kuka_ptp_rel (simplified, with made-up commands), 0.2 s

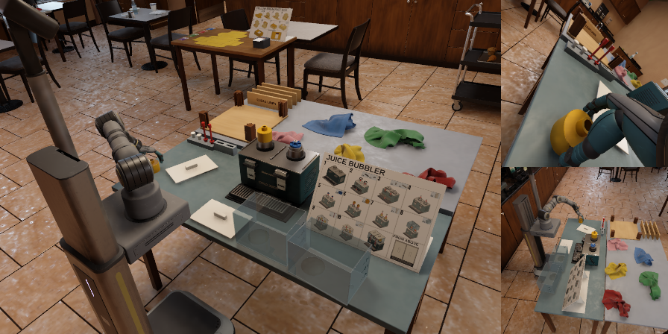R joints -71 67 -15 65 -28 55 113, 394 410 43, 0 0 -100, 87 -50 0, 75, tips 13 -4 104, 18 83 105, 4 83 105. Torso joints 574. Base. Camera -487 -956 1005, 64 53 -55, 60 -79 -7

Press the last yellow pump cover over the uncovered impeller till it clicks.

PTP_REL {A1 0.01, A2 0.49, A3 0.02, A4 -0.41, A5 0.03, A6 -0.03, A7 0.11}
GRIP(74.6)
